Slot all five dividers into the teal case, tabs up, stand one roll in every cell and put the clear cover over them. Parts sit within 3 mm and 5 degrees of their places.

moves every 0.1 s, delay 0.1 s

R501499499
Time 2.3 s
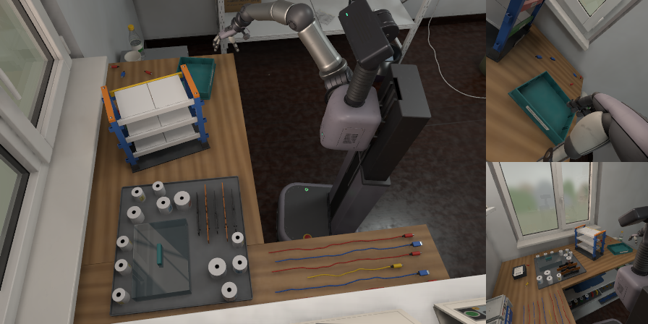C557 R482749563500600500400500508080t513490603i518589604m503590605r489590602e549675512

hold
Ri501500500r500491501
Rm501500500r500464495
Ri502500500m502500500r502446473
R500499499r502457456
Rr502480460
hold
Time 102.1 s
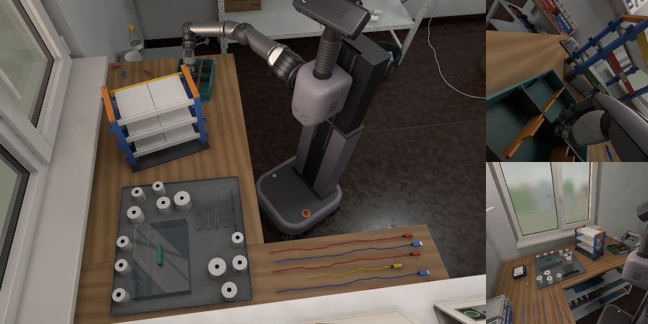C557 R438787565497599483498483401000t512535604i521544605m505543605r491537547e502731566

Rt502520491i496489495m499488493
R501499499t500502500i500499500m500499500
Rt500499500i501501500m500501500
Rt500498500i501502500m501502500
Rt500497499i500503499m500503499
R501497498t500494499i500507499m500508499r500499502
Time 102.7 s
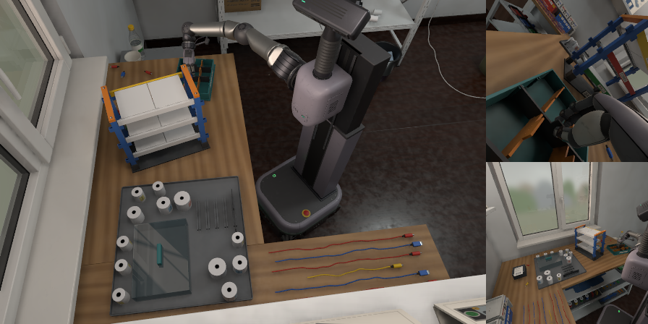C557 R438787565497599483498483401001t512532604i521546605m505546606r491537547e502731566

R501488498t500493500i500507500m500507500r500498505
R501476498t500496500i500505500r500498505
R501460498500502500500t500498501r500499505
R502445498500505500500i499500500r500499504
R504435497500510500500
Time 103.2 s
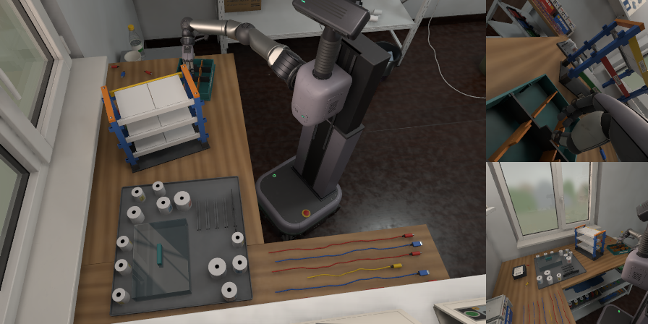C557 R438778565497599483497483401015t512526604i521553605m505553605r492534553e504732568

R506430495501514500500r500500502
R509429491501516500500
R511429486501517500500
R515432481500517500500
R517434475500516500500
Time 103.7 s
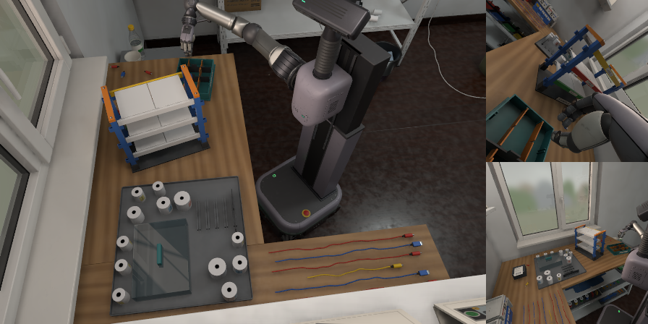C557 R441749562494599485477484404015t512525605i520553605m505553605r492534555e512735572

R521438470500516499500
R523441465500515499500
R525445461500515499500
R527449457499514499500
R528454453499514499500
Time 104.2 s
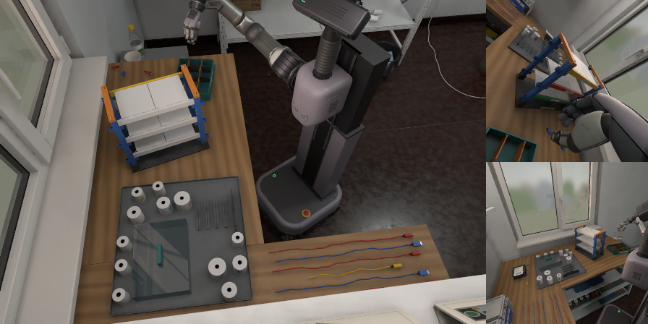C557 R450724549491599488456485411015t512525605i520553605m505553605r492534555e514736573

R529458450500514499500
R529462446500514500500
R530465444500513500500
R530470441499513499500
R530474440499513499500
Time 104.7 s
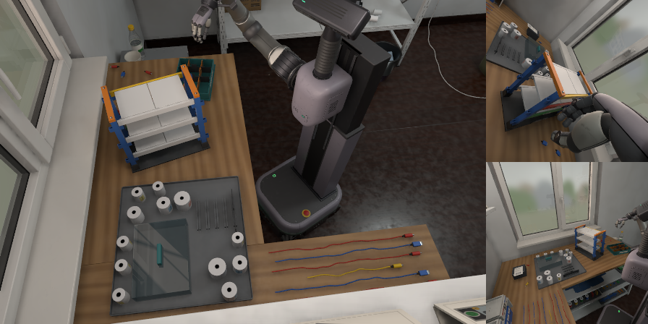C557 R462708527489599490440485422015t512525605i520553605m505553605r492534555e511732572

R529479437499513499500
R528482436500512499500
R527486434500512499500
R526489433500511499500
R524493432499511499500
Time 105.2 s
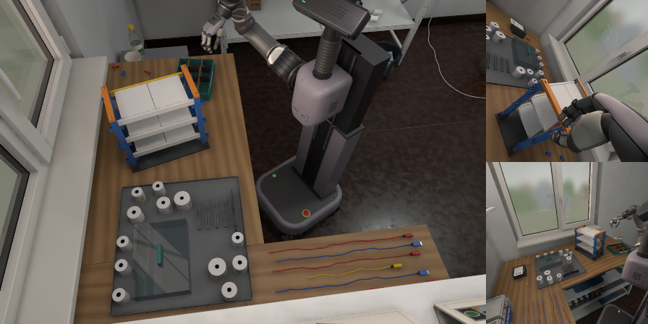C557 R473699501489599492426486434015t512525605i520553605m505553605r492534555e503720566

R523496432499511500500
R521499431499511500500
R520501431500511500500
R519504430500510499500
R517507430500510499500
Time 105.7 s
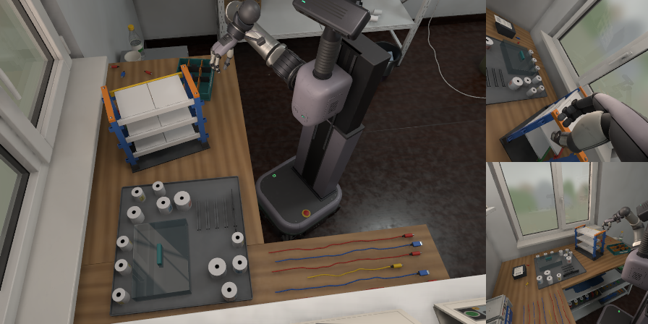C557 R482698473488599494417487447015t512525605i520553605m505553605r492534555e493701552

R515510430499510499500
R514513431499509500500e493468439
R512517432499509500500e495474436
R511521433500509500500e498480435
R509526433500508500500e501486435
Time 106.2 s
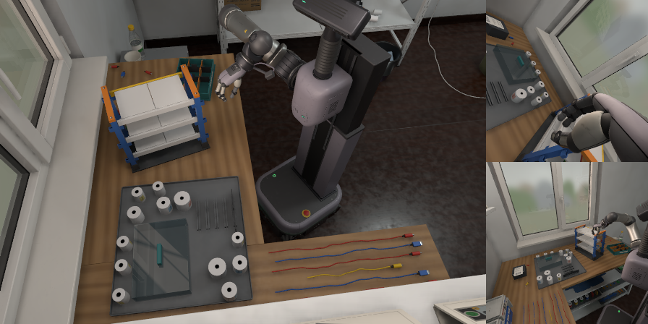C557 R488703444488599496410488459015t512525605i520553605m505553605r492534555e490685527

R508529435499508500500e503491435
R506533437499508500500e505497437
R505537440499508500500e506503439
R504542443499507500500e507509441
R503545446499507500500e507514444
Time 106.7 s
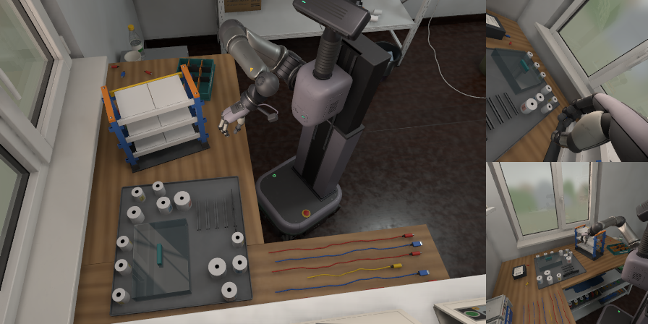C557 R491717418488599497405488470015t512525605i520553605m505553605r492534555e491681500

R502550450500506500500e507519447
R501554454500506499500e508523450
R500558460500506500500e507527455
R500560465499506500500e507529459
R500563472499506500500e506532464
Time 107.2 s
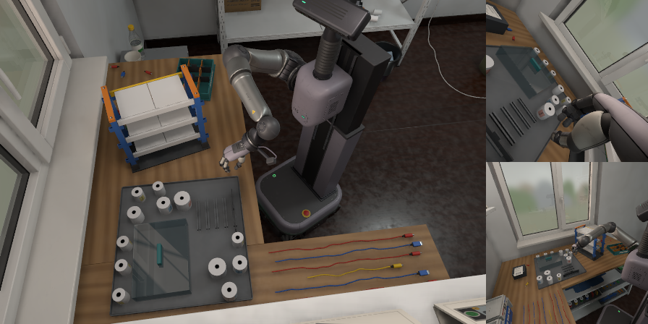C557 R491739398489599499403489479015t512525605i520553605m505553605r492534555e494689477

R500565477499505500500e505534468
R500567483499505500500e504536473
R501566488499504500500e504535477
R501559494500504500500e503531483
R501548498e502525488
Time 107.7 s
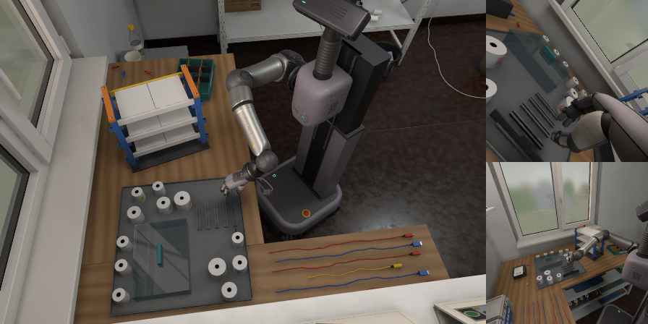C557 R491767389489599499401489487015t512525605i520553605m505553605r492534555e497704464

R501534499
R501522500
R501512500
hold
hold
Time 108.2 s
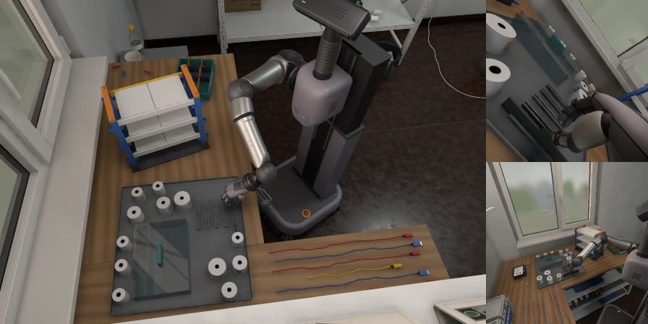C557 R491779389489599499401489488015t512525605i520553605m505553605r492534555e497711460

hold
hold
hold
R500499501
R500499502
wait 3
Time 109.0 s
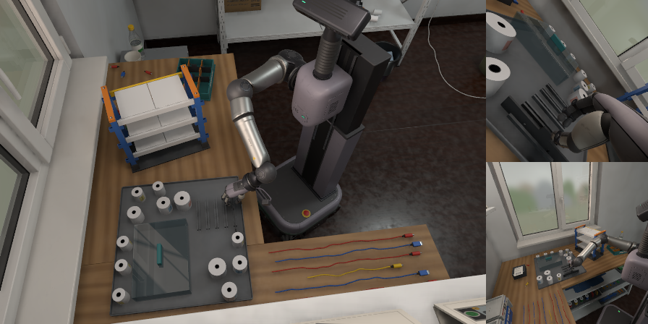C557 R491779389489599499401489488015t512525605i520553605m505553605r492534555e497711460

hold
R501504501
R501509501
R501515500499501499500
R501518500
R501516500
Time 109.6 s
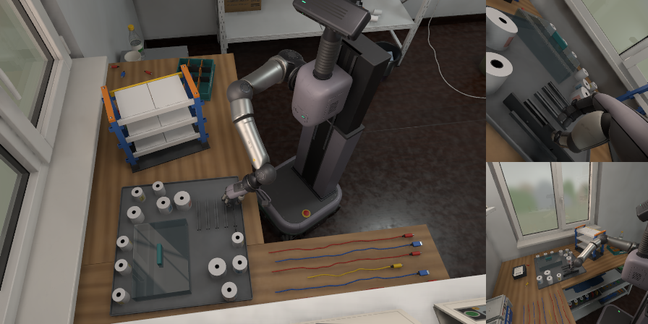C557 R491783389490599499401490489015t512525605i520553605m505553605r492534555e497712460

R501511500
hold
hold
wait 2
R500500500t500506500i500496501m500495500
hold
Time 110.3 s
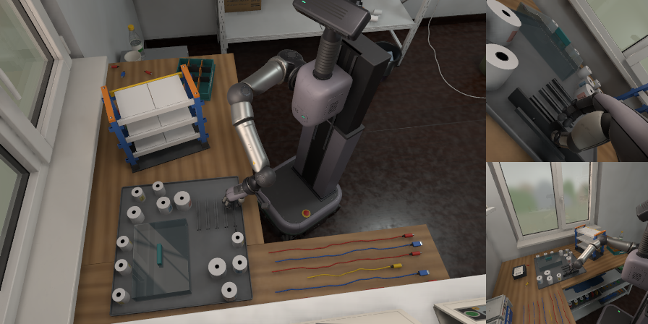C557 R491786389490600498401490489015t512525605i520553605m505553605r492534555e498715459

Rt500506500i500495500m500495500
R501500500t500506500i500493500m500495500
Rt500506500i500493500m500495500
Rm500494500
Rt502515494i498492496m499494496r500500499
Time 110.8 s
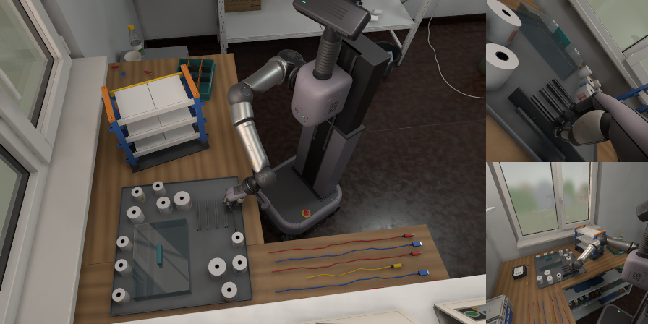C557 R491787389490600498401490489001t512533605i520546607m505546606r492534555e498715459

Rt504529484i496486493m499488492r500500497
Rt507539473i495482489m498484488
R500498501
R500489501t507537476r500500498e498497502
R501477500t506534477i495481489r500500498e498489505
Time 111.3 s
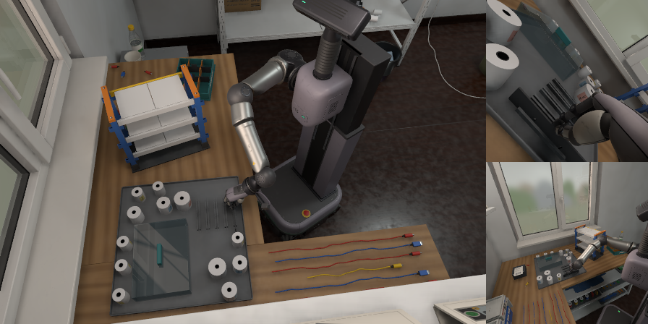C557 R491787389490600498401490489000t512536604i519545606m505545605r492534553e498715459

R501459500m498482489r500500498e498481507
R501445500e499472510
R501434501500499500500i494481490r500500498e499467514
R501430503500498500500e500465516
R501429507500496500500e499465519
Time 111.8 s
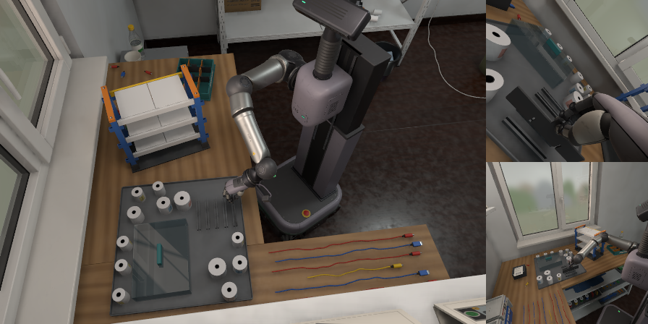C557 R491770389490599498401490489000t513536604i521544605m505545605r492534550e497707462

R501429512500495501500r500501498e499465523
R502430518500494501500e497466528
R502432525500494501500e496467533
R502436532500493500500e494469539
R502439538500493500500t505534478r500501499e493472544
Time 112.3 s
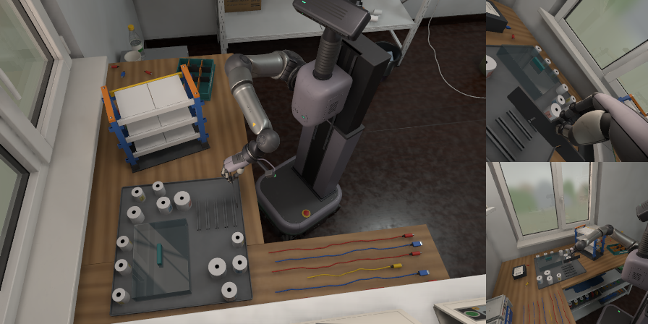C557 R491741394490599497402489482000t513536604i520545605m505545605r492535547e496692472

R501444544500493501500e491476549
R500448549500493501500e491480552
R499453554500493501500e491485557
R498457558500492500500e492490560
R497462561500492500500e492497563
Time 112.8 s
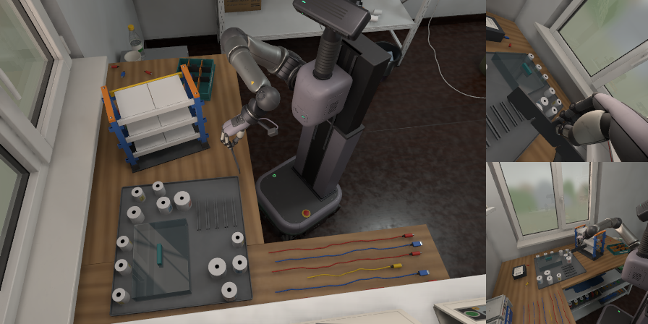C557 R491717413489599496405488472000t512536604i520545605m505545605r492536547e492682493

R495466563501491500500e493503565
R494471565501491500500e495509566
R492475566500491501500e497515567
R490480567500491501500e500522567
R488484568500491501500e502528566
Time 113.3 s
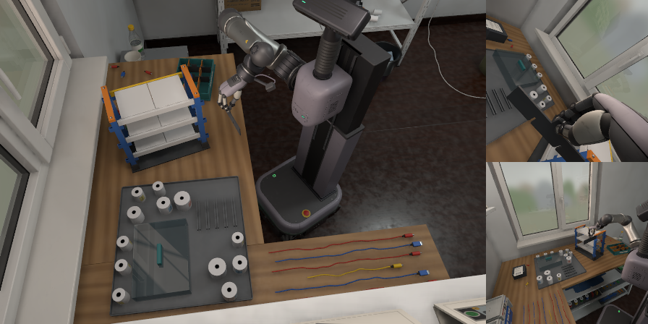C557 R488703439489599494409488460000t512536604i520545605m505545605r492536547e489683521

R486488568501490500500e505534563
R485491568501490500500
R483494568501490500500
R481497568500489500500
R479500568500489500500
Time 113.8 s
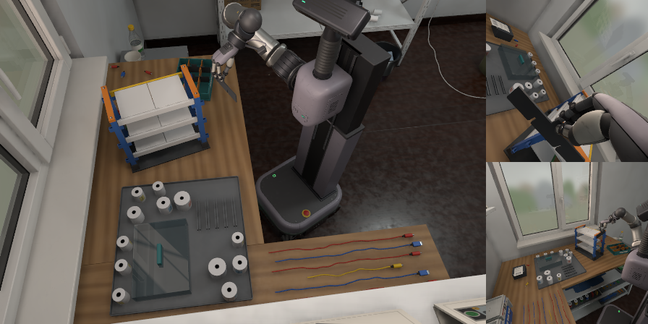C557 R482698468490599492416487448000t512536604i520545605m505545605r492536547e492697547

R477503567500488500500
R475505566500488501500
R474508564500488501500
R473512563500487501500m498482487
R471516562501487501500
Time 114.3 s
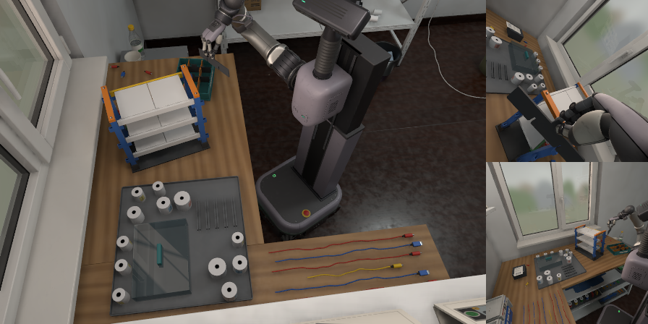C557 R472700497491599490426486434000t512536604i520545605m505545605r492536547e501717564

R470520561501487501500
R469524559500486500500
R468529556500486500500
R468533553500486501500
R469538550500485501500
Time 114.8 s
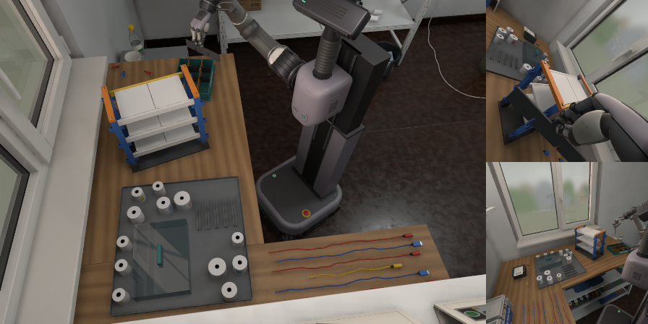C557 R459708522493599487440486421000t512536604i520545605m506545604r492536547e508729570

R469542547500485501500
R471547544500484501500
R472551540501484501500
R475555535501484501500
R478559529500483501500
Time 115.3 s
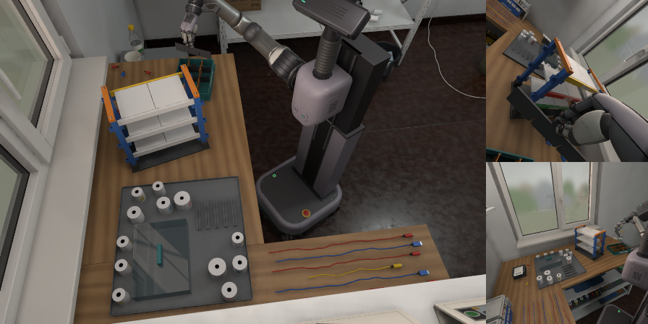C557 R446727542495599485460484410000t512536604i520545605m506545604r492536547e511734572

R482563524500482501500
R485566518500482501500
R490567513500482501500
R494566508500482500500
R497558504500487501500
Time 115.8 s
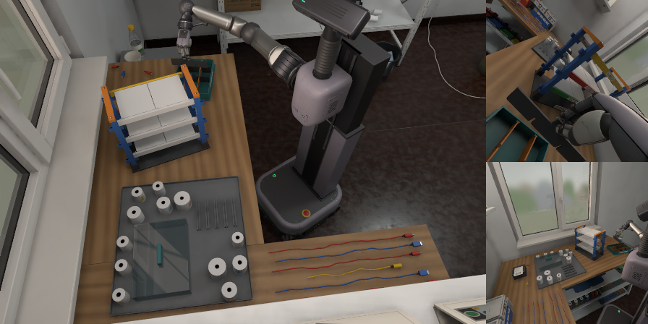C557 R438753552499599484484484403000t512536604i520545605m506545604r492536547e509734571

R499548502
R500534500501497501500
R501522500
R501511499
R501505499500500500500
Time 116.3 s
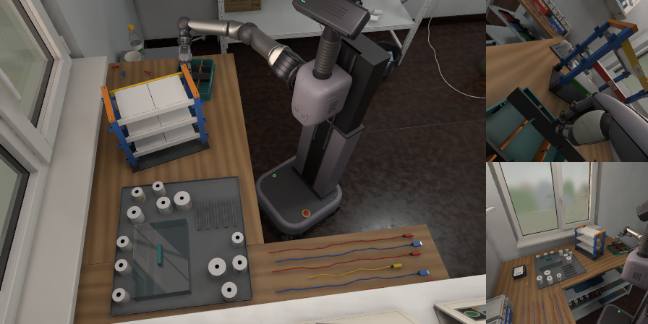C557 R437773554501599484496484401000t512536604i520545605m506545604r492536547e507733569

R501501499
hold
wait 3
R501499498
R501499497i495480489m498482488
hold
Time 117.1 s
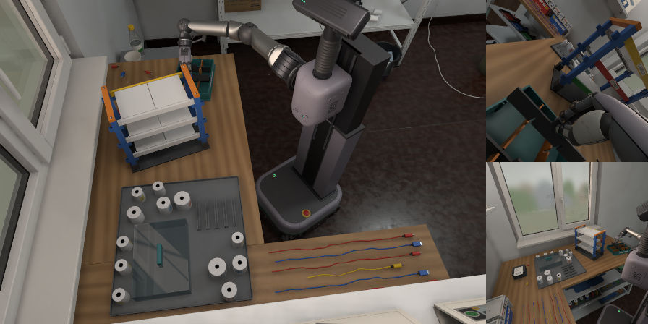C557 R437774554501599484496484401000t512536604i520545605m506545604r492536547e507733569

Ri495480489
Rt506533479
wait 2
R501500500500501501500
R501501500499502501500
R501503500499502501500
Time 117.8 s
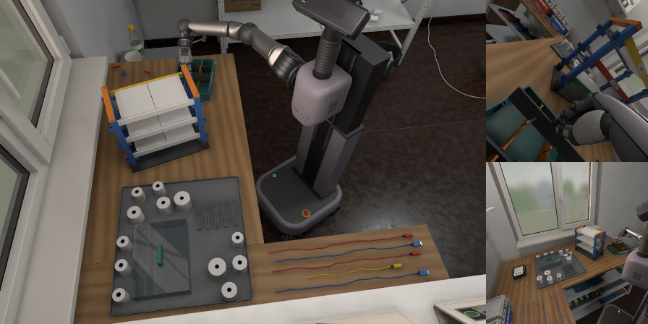C557 R437774553500599484495484401000t512536604i520545605m505545604r492536547e508733570

R501506500
R501508499
R501509499
R501506499
hold
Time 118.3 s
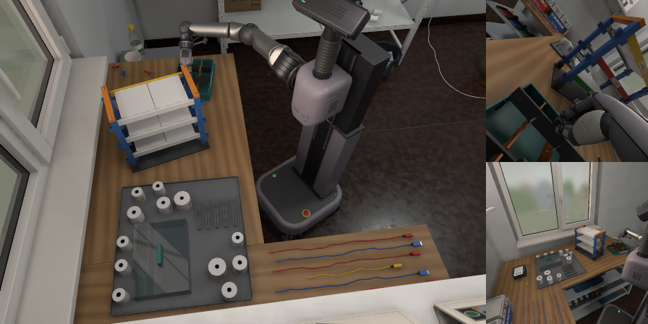C557 R438777554499599483494483402000t512536604i520545605m505545604r492536547e508734570

hold
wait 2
R500500499
R500502499
R500504499
R501505499
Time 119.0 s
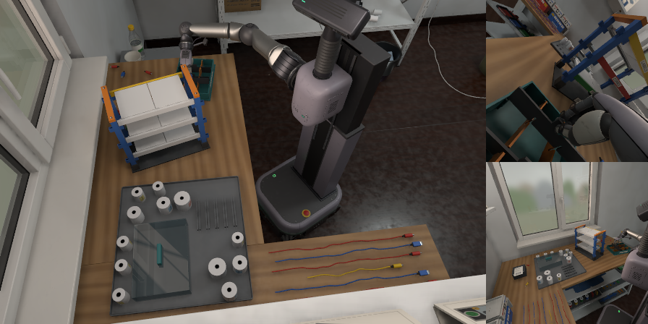C557 R437778554499598483494483402000t512536604i520545605m505545604r492536547e508734570

R501506499
R501506499
R501506499
R501506499
R501507499
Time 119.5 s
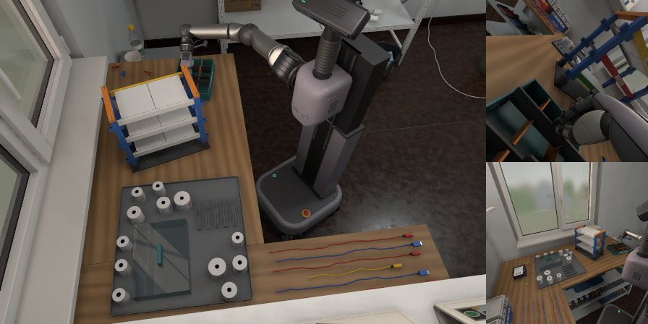C557 R438781554499599483494483402000t512536604i520545605m505545604r492536547e508734570

R500507499
R500506499
R501506499
R501506499
R501507499
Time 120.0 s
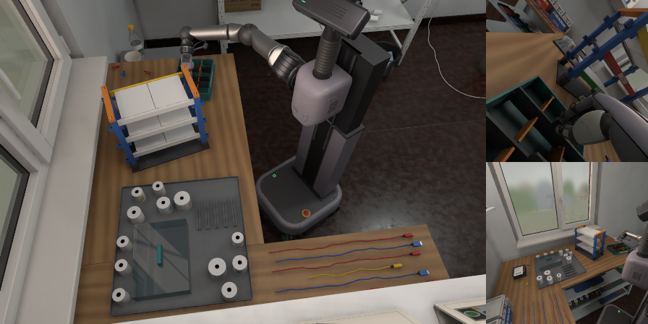C557 R437784553499599483494483402000t512536604i520545605m505545604r492536547e507734569

R501506499
R501505499
R501503500
hold
hold
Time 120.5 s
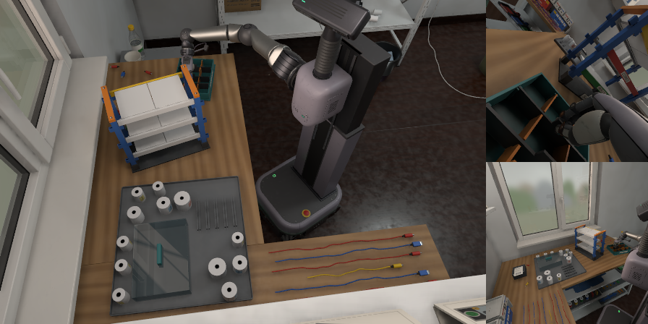C557 R438787554499599483494483402000t512536604i520545605m505545604r492536547e507734569

hold
Rt502520491i497488495m500490495
R501499498t500502500i500499500m500499500
Rt500499500i500501500m500501500
Rt500498500i501503500m499502500
Rt500497499i500504499m500503499
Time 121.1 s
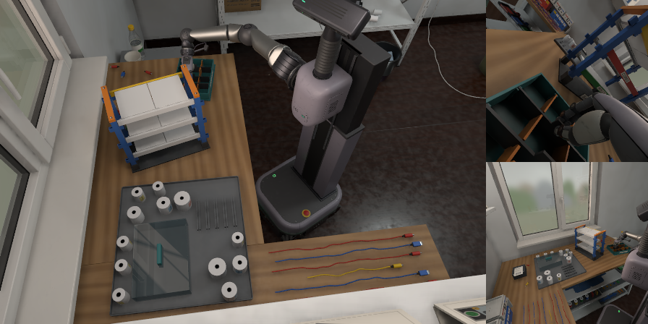C557 R438787553499599483494483402001t512533604i519546606m505547605r492536547e507734569

R500497499t500493500i500507500m500507500r500499502
R500488499i500505500r500499504
R503478501500501501500m500503501r500499504
R515470507500504500500r500499505
R530468515500508500500r500499505
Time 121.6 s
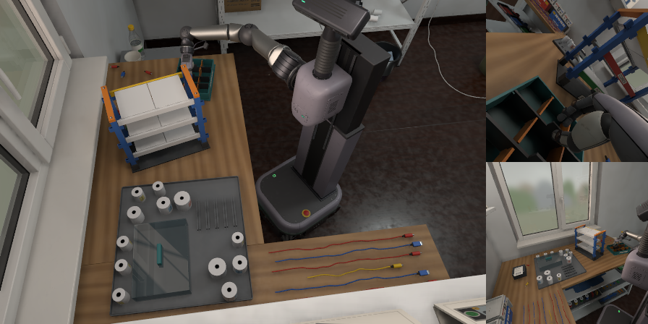C557 R438783554499598483493483402013t512527604i520553606m505553605r492535550e508735570

R546474525500512500500
R557483532500515500500
R561491535500517500500r500500501
R561496534501517500500
R554498529501514499500
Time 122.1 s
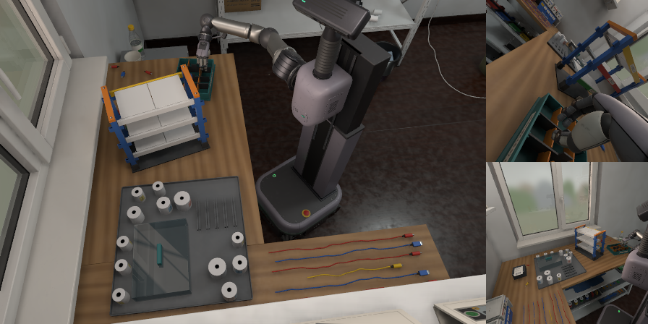C557 R458774565495598483475482405014t512526604i520553606m505553605r492534555e530745576

R544499523500512499500
R531499516500508499500
R520499510500505500500
R511499505500503500500
hold
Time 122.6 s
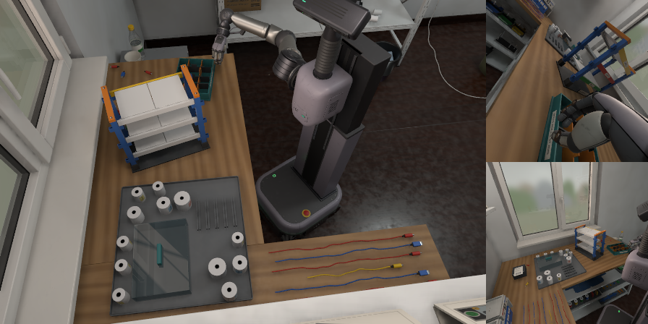C557 R473774574493599484462483409014t512526604i520553606m505553605r492534555e549748577

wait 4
R499500499
hold
hold
R499500498
hold
hold
hold
R500499499 B501501500
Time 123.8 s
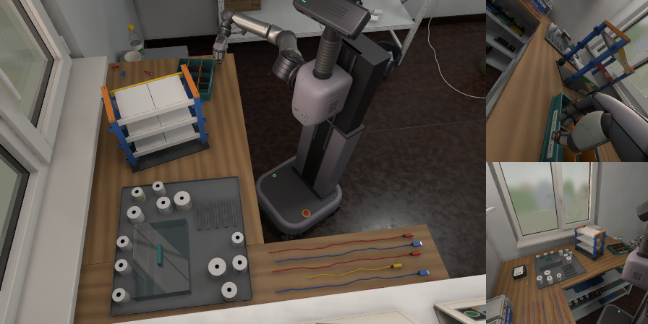C557 R474774574493598484461483410014t512526604i520553606m505553605r492534555e550748577

B504507502
B510519505
B516533508
B521543511
B525549513
